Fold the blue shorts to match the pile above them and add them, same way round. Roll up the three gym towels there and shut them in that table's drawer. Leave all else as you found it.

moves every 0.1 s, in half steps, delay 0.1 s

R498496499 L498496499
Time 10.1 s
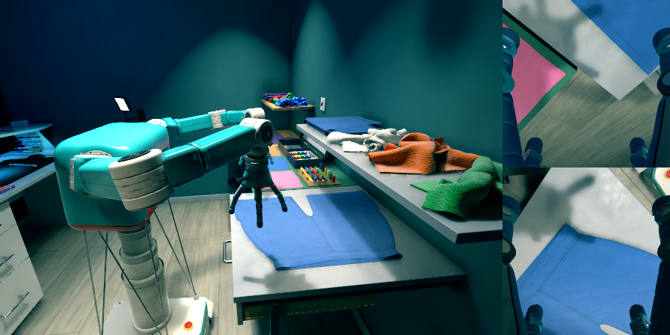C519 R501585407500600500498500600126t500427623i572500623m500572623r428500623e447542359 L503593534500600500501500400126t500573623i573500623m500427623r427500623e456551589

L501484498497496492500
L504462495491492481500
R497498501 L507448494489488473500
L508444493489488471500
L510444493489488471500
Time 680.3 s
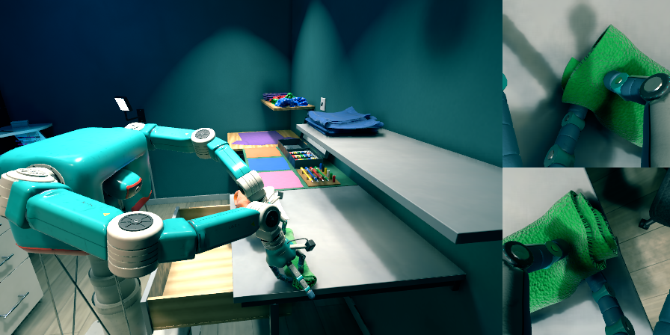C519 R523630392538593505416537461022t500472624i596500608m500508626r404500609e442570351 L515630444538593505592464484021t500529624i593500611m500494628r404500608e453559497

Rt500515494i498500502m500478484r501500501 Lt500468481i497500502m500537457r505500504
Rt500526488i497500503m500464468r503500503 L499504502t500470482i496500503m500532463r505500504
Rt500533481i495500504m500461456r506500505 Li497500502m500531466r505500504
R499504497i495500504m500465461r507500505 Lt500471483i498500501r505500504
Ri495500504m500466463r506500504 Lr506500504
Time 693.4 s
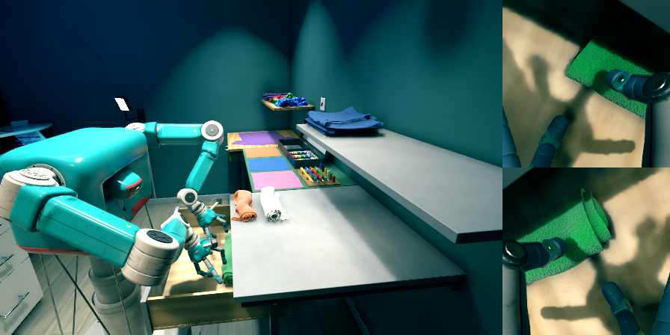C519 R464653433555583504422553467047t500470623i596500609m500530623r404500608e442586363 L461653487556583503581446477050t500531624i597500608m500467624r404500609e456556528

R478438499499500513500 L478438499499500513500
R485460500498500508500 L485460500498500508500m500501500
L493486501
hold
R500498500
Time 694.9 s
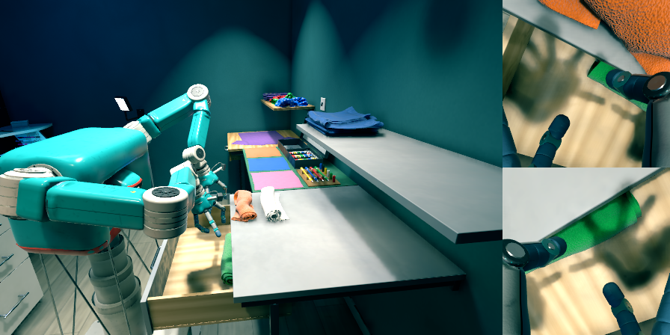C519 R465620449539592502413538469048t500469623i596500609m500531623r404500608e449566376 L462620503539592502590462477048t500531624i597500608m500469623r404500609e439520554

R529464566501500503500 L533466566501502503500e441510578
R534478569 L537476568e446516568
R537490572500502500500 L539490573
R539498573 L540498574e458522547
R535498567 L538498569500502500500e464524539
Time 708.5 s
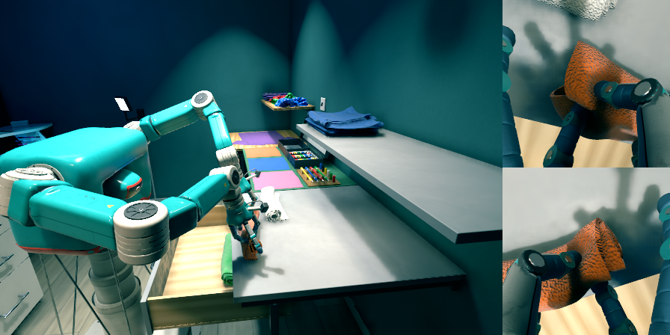C519 R493618421529596504413528459010t500486623i576500622m500509622r424500622e445566355 L491618470529596498590472466005t500518622i575500622m500499624r425500622e451527526

R470520497 L468520498
R468518498 L468518498
R468512498501500503500 L470512499499498502500
R470506499499500506500 L470506499500498504500
R470504499498500508500 L470504499501500507500
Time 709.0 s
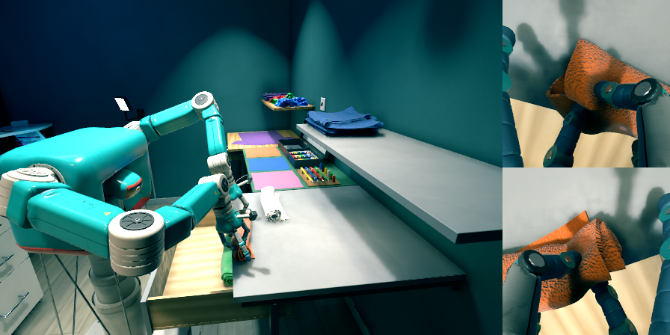C519 R485623420528596504413527459010t500486623i576500622m500509622r424500622e443569351 L482623469528596498590473467005t500518622i575500622m500499624r425500622e451528525

R471504500499500506500 L471504500501500507500
R483502499 L482502500
R492500498499500502500
R498498499
hold
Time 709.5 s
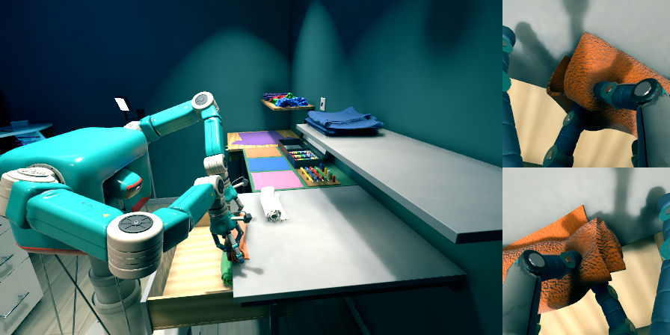C519 R480625420524597503412523459010t500486623i576500622m500509622r424500622e442570351 L478625469524597499591477467005t500518622i575500622m500499624r425500622e451528525

hold
hold
R506492501498500514500 L506492501500500513500
R515486500496500527500 L515488500501500527500
R519484502496500527500 L519488502501500527500
R517488501496500522500 L517490501501500522500t500474483
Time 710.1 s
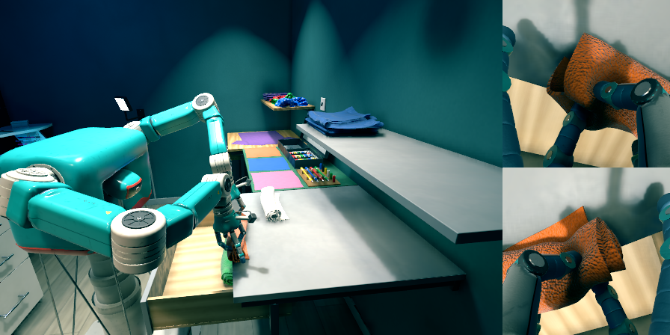C519 R482624420514599502410514459010t500486622i576500622m500509622r424500622e444569354 L479624469515599499593486466005t500517621i575500622m500499624r425500622e452530527

R515488500497498521500m500464466 L515490500501500521500
R517490501497500521500 L520492500501500521500
R529498500495500520500 L530498501501498521500
R541506502495500520500 L541504502501498521500
R545512503497500516500 L545510503501500516500
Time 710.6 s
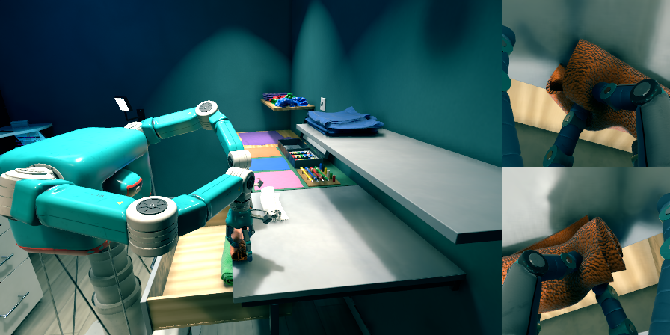C519 R487622421494600499409494459009t500487622i576500622m500510623r424500622e447567363 L485622469493600500594506467005t500516621i575500622m500498624r425500622e454538526

R544514501499500511500 L542514504500500509500
R533510500 L532512502500500504500
R522506499 L523508502m500539459
R519506498498500499500 L519506502
R518506500 L517506501
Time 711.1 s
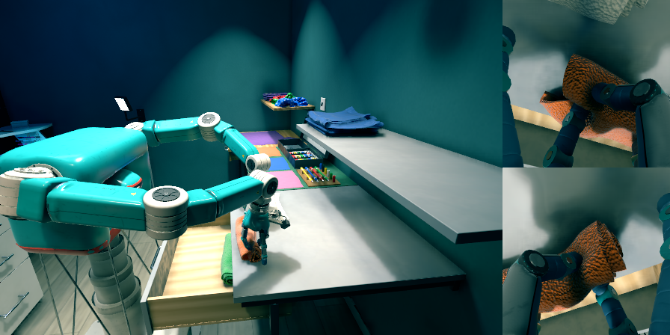C519 R497625421484599498410485459009t500487622i576500622m500510623r424500622e449568377 L495625470484599501593515466005t500516621i575500622m500498625r424500622e456548519

R511504501 L510504502
hold
hold
R486492496 L488490501
R471484495 L473482501
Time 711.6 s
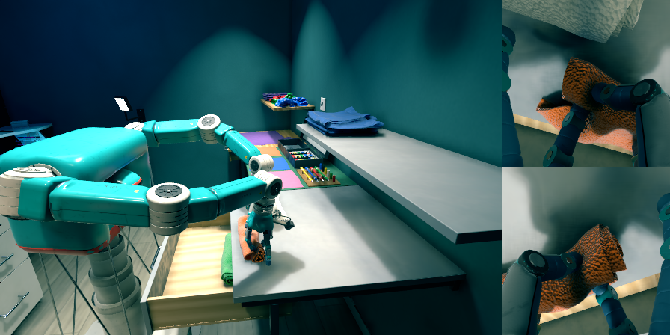C519 R499626421484599498410485459009t500487622i576500622m500510623r424500622e449568380 L497626470484599500593515466005t500516621i575500622m500498625r424500622e456550517

R454484494499500502500 L456482499502498501500
R444488496497500507500e496496461 L447486500502500505500
R453494496497500512500 L454492499501500512500
R466496497498500514500 L465498499501500516500
R470498497499500517500m500463465 L471500500501500516500
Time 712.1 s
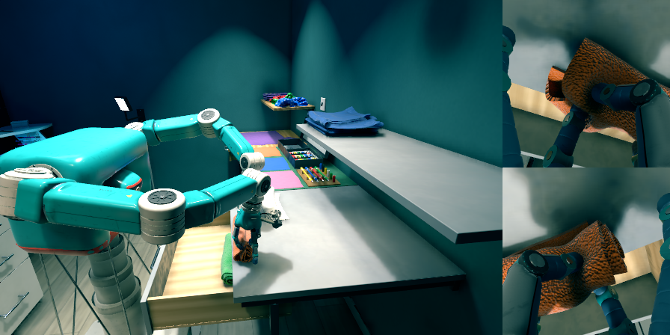C519 R489624421480598496411481459009t500487622i576500622m500510623r424500622e449568371 L487623470480598501592519467004t500516621i575500622m500498625r424500622e456545522

R474500499499500517500t500526481 L476502500501500516500t500476484
R485508500497500516500 L487510500501498516500
R498516499498500514500 L499516502502498514500
R510512498498500510500 L510514502502500510500
R518506500 L519506502t500477485
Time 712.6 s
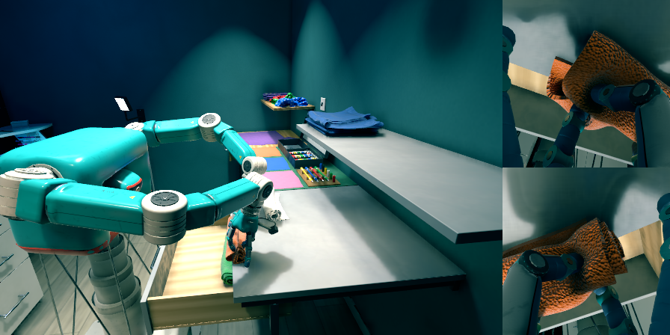C519 R484626421466594495415467459009t500488621i576500622m500511624r424500622e449570375 L482625469466594502589533467004t500515620i575500622m500497625r424500622e456549520

R522504499 L522504504
R523504498 L525506503
R523504498500500496500 L525506503500500496500
R525504498500500491500 L525504503500500491500
R525504498501500489500 L525504503501500489500
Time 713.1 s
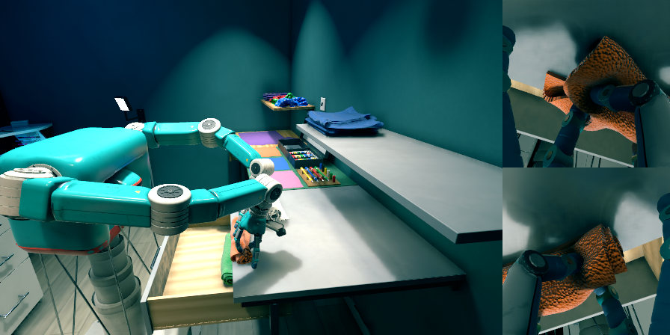C519 R490627421465594495415466459009t500488621i576500622m500511623r424500622e449569383 L488627469465594502588533467004t500514620i575500622m500497625r424500622e456553515

R525506498501500489500 L526506506501500489500
R523506498501500487500 L524506505501498489500
R521506499501500487500 L522506504500498487500
R521508497502500486500 L522506504500500485500
R521510499502500486500 L520506505502500486500
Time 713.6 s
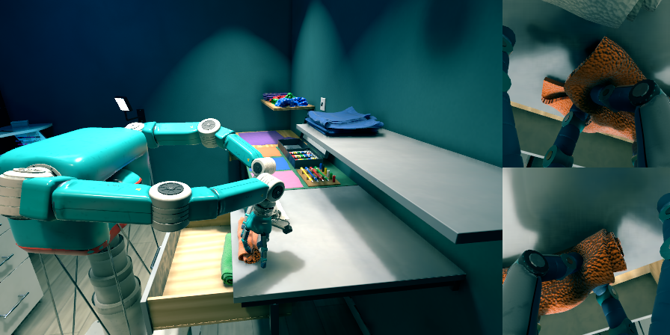C519 R496627421475597496412475459009t500487622i576500622m500510623r424500622e449569384 L494627469475597501591524466004t500514620i575500622m500497625r424500622e456553515

R512508497 L514506504502498492500
R506508496
R504508497499500497500
hold
hold
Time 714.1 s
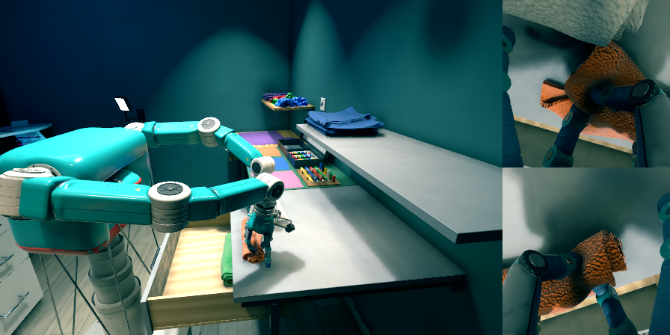C519 R499627421481598497411481459009t500487622i576500622m500510623r424500622e449568383 L497628470481598501592518466004t500514620i575500622m500497625r424500622e456552515

R491496496501502489500 L494492504501500489500e499468517
R481484493503502479500 L483478503501498478500e497442534
R475472493505500476500 L475466502500498476500
R473462496504500478500 L473460501499500478500
R474460499504500478500 L475458502499500478500
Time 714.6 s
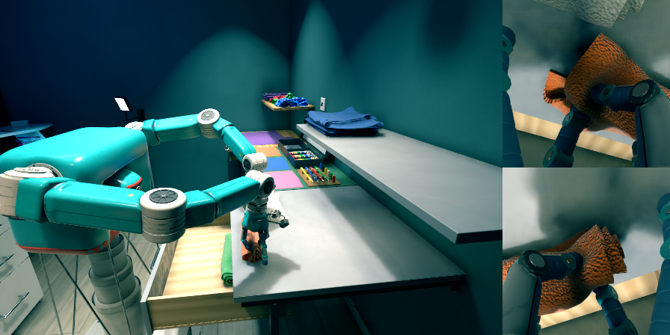C519 R496624421493600499409493459009t500487622i576500622m500510623r424500622e448567371 L494624470493600501594507467004t500515621i575500622m500498625r424500622e455543521

R474456499505500476500 L476456500498500475500
R464458496505502476500e487478443 L463458498498500477500
R453460498503502475500e487476448 L453460498498500477500t500476484
R446462497503500475500e483480450 L448462498498500475500e471432504
R447466500504500478500m500464466e485482457 L448466502498498475500
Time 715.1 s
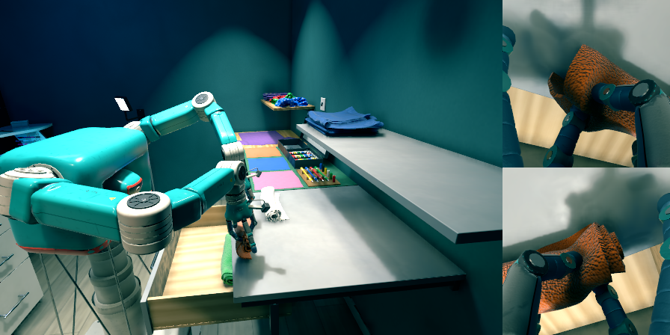C519 R488614420515599502410515460009t500487622i576500622m500509622r424500622e445562356 L486614470515599499593486467004t500515621i575500622m500498625r424500622e450526528

R443484513504500482500e490498478 L442484515499498479500
R439504531503498484500e499512502 L436506532500498487500
R438512539502498486500t500528480e505514513 L433514539500498487500
R438516537501498487500 L434516538500498487500
R448530535502498490500 L446528535501498489500
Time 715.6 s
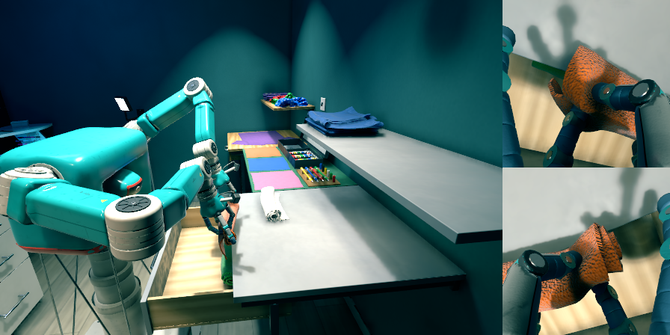C519 R473612426533594505414532459009t500486623i576500622m500509622r424500622e444561352 L471612475533594499589468468004t500516621i575500622m500498624r424500622e444513530

R461544532502500492500 L461544532499498493500
R468552531501500494500 L468552531499500493500
R470552530501500494500m500465467 L469552529501500494500
R478546518 L479548517500500496500e521546497
R491542505502498496500 L491544505500500496500
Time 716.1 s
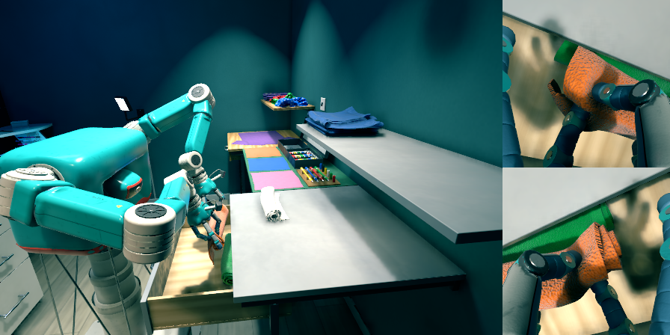C519 R463624435540591506417539459009t500486623i576500622m500509622r425500622e446570360 L460624484541591499587461469004t500516621i575500622m500498624r424500622e448521533

R498542499 L496542500t500475483
R496542500502500496500 L496540500500500496500
R496540500 L497540501e516544490
R496536500499500497500 L497538501e512540488
R498522499 L497522501501500498500
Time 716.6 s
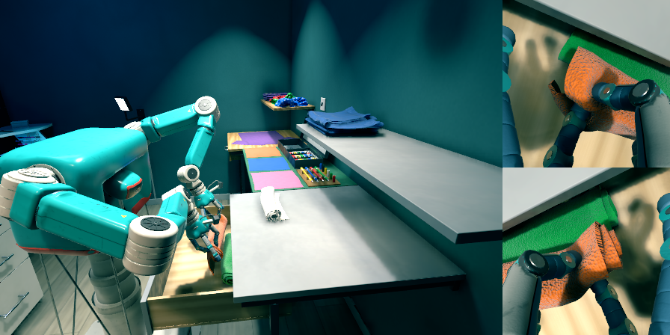C519 R461637436543590507419542459009t500486623i576500622m500509622r425500622e444578361 L459636485543590498585458469004t500516621i575500622m500499624r424500622e453534531

R498506499501500498500
hold
hold
hold
hold
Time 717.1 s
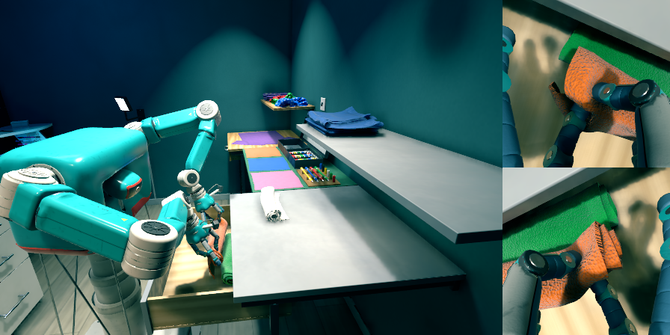C519 R461640436544590507419542459009t500486623i576500622m500509622r425500622e444580361 L459639485544590499585458469004t500516621i575500622m500499624r424500622e454537530

hold
hold
hold
hold
hold
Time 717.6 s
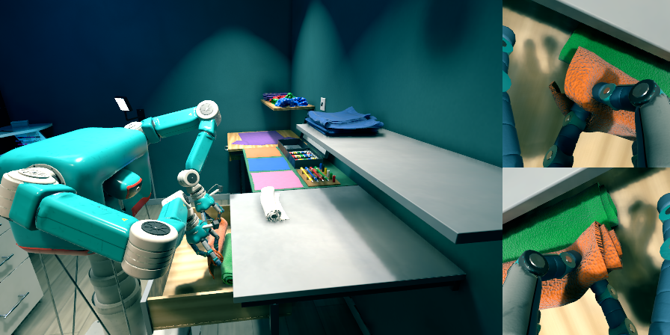C519 R461640435544590507419542459009t500486623i576500622m500509622r425500622e444580361 L459639485544590499585458469004t500516621i575500622m500499624r424500622e454537530

hold
L498498499
hold
R497500501 L498502499
R491512500 L491514500
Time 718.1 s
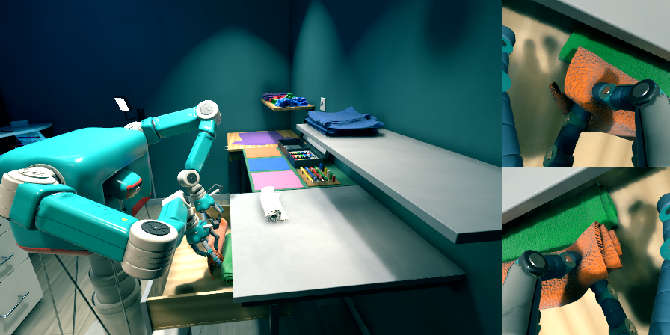C519 R461640435544590507419542459009t500486623i576500622m500509622r425500622e444580361 L459639485544590499585458469004t500516621i575500622m500499624r424500622e454537530

R484526501499500502500 L483526499500500500500
R479532501 L479532497499500502500
R479532501501500503500 L478534496e507538490
R476532500500498504500 L475534497499500502500e507536486
R470532499500500504500 L472532498500500504500
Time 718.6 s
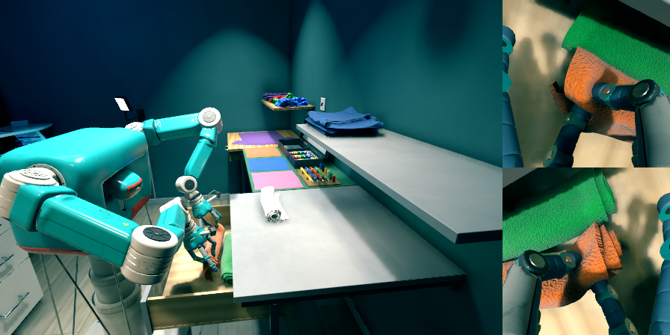C519 R458647436542590507418541459009t500486623i576500622m500509622r425500622e442585362 L455647484543590498586459469004t500516621i575500622m500499624r424500622e455545528

R469530501500500504500 L470532499500500504500
R468532498498500504500 L468534498500500504500
R470526497498500504500 L470526497500500504500
R470522497499500506500 L470520497499500506500e501524489
R471518500498500508500 L470520499499500506500
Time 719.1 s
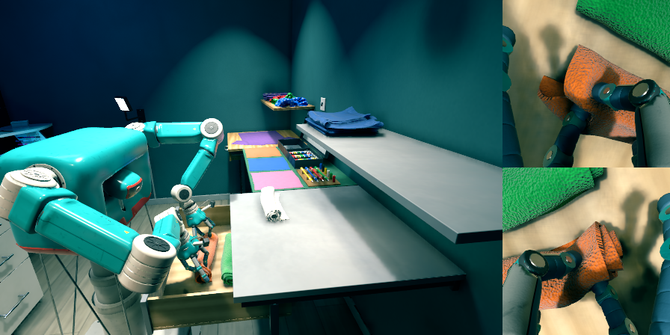C519 R450656435538592506417537458009t500486623i576500622m500509622r425500622e440591363 L447656484539592498587463469004t500516621i575500622m500498624r424500622e456555525

R471518500498500508500 L471520500501500507500
R470520499498500508500 L471520500501500507500
R472518498498500508500 L472516498501500507500
R483510499 L483508499500500504500
Rm500464466 L494502499
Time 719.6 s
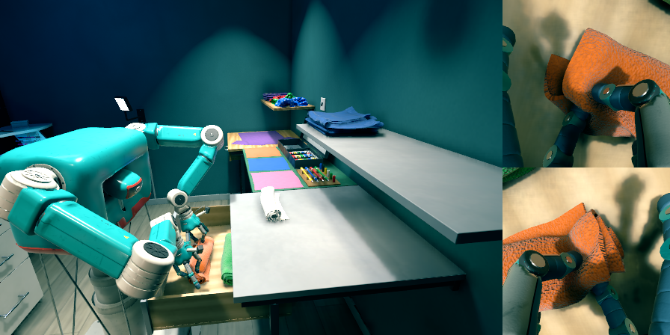C519 R442662435531595505414530458009t500486623i576500622m500509622r425500622e438595363 L439662483532595499590469469004t500515621i575500622m500498624r424500622e456562523

hold
hold
R512502499501498498500 L513500501501502498500
R525502498503498495500 L527500504500502496500e501490503
R534502498501500494500 L533498504499500493500e501488503
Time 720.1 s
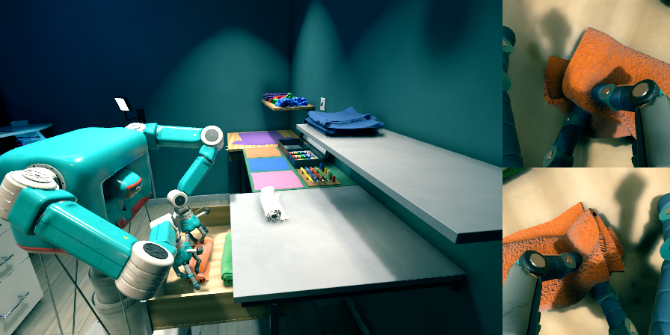C519 R443663435532595506415531458009t500487622i576500622m500509622r424500622e438595363 L440663483532595498589469468004t500515621i575500622m500498624r424500622e456562524

R535500501501500494500 L533498504
R532498502501500494500 L533500504500500496500
R533500500 L532500502501500494500
R533500500500500496500 L530498503
R533500500501500494500 L530498503500500496500
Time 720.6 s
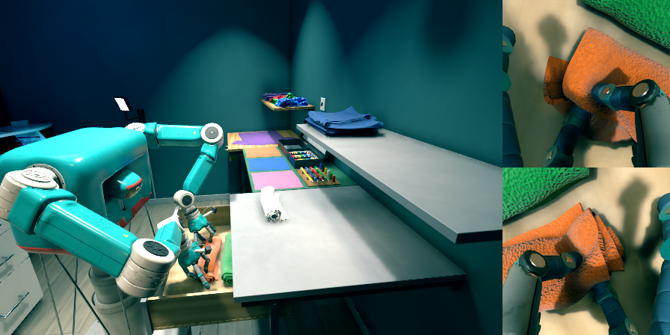C519 R451663435536593507416536458009t500486623i576500622m500509622r424500622e439593363 L449663484537593498588464468004t500515621i575500622m500498624r424500622e456559525

R530500501501500494500 L528498502501500494500
R527500499500500496500 L522500501501500494500
R522498499500500496500 L522498501500500496500
R520498500500500496500 L519498502500500496500
R515500500m500464467 L511498501
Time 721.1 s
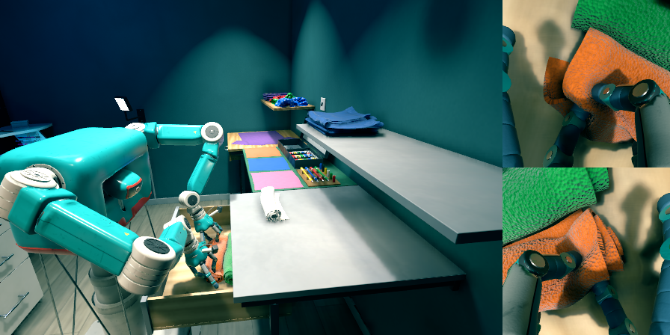C519 R458662436540591507418539458009t500486623i576500622m500509622r424500622e439592363 L456662484541591498586461468004t500515621i575500622m500498624r424500622e456559527

hold
hold
hold
R504498497499500497500t500525483i502500499m500468472r498500499 L499498502t500479486i502500499m500534466r498500499
R504496495499498497500t500510492i510500495m500485488r490500495 L501498503498502499500t500491494i509500495m500514485r490500495
R504496495499496497500t500492499i514500492m500510499r488500493 L500498504498504499500t500507501i514500492m500484498r486500492e499504517
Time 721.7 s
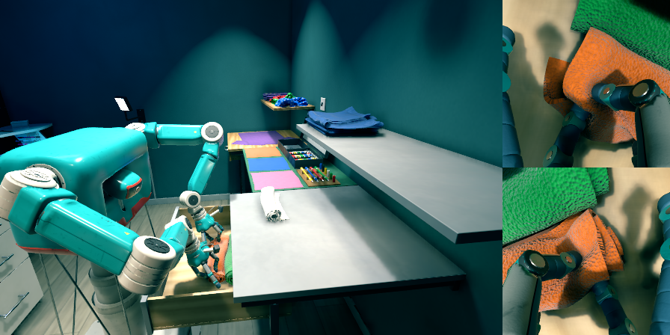C519 R459662436541591507419540458010t500486623i577500621m500509622r423500621e439592363 L457662484542591498586460468004t500516621i576500621m500498624r423500622e456559527

R504496495t500486501i514500491m500519501r486500491 L498496504500504500500t500513502i516500490m500474499r484500489e497510521
R502496496t500485501i510500493m500521501r489500492 L498496504t500515503i513500491m500473499r488500491e497512521
R499494497t500488501i508500493m500517501r491500493 L497496501t500512502m500481500r493500494e497512516
Rt500492501m500506501r494500495 L497496501t500508501m500490500r496500497
R498496499t500499500m500500501 L495496502t500505501i502500498m500495501
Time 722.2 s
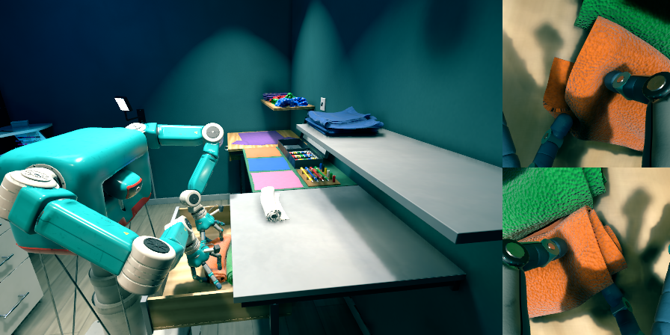C519 R460662435542590508420541457049t500469623i594500611m500531623r406500610e440591362 L457662485542591497585460466045t500530623i595500610m500472622r405500610e455561532

R496496498t500503500i503500497 Lt500495499i501500500m500505499
R496496498m500498500 Lt500483495i496500503m500519494r503500503
Ri503500497 L497496501t500474489i495500504m500532484r505500504
Rt500504499m500493498r501500501 Lt500477489i493500505m500529484r505500504
Rt500508498i501500499m500487496r504500504 Lt500490497i495500503m500513495r505500504
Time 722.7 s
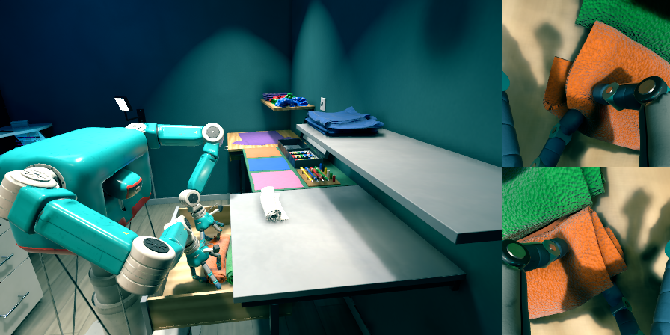C519 R459662435542590508420541457045t500471623i593500612m500529623r404500608e440591362 L456662485542591497585460466006t500512616i590500614m500493614r407500612e455561532

Rt500508497i498500502m500487495r505500504 L500498500t500501503i497500502m500499504r505500504
Rt500505499i496500503m500493498r505500504 Lt500502503m500497505r505500504
Rt500501500m500499501r505500504 Lt500501502i501500499m500496504r506500504
Rt500499501i499500501m500502502r505500504 Lt500499502m500498504r503500502
Rm500502502 Li504500497m500499503r500500499
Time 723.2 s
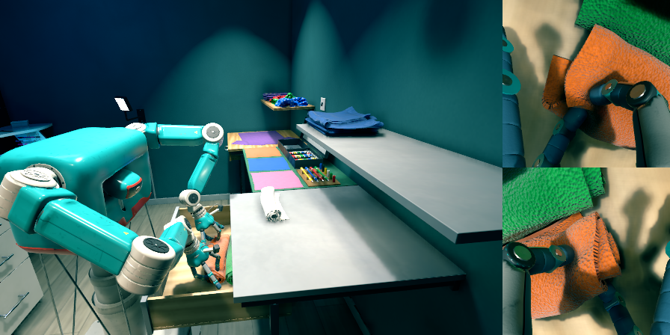C519 R459662435542590508420541457028t500477622i588500615m500518621r410500614e440591362 L456662485542591497585460466009t500513620i582500619m500491618r415500617e455561532

Ri501500499r501500500 Lt500499501i507500496r499500499
Ri503500498m500501501r498500498 Lt500499501i508500494m500500501
Lt500500501i508500494m500499501
Rt500500501i505500496r497500498 Li504500497r498500499
Rm500501500r497500498 Lr497500498
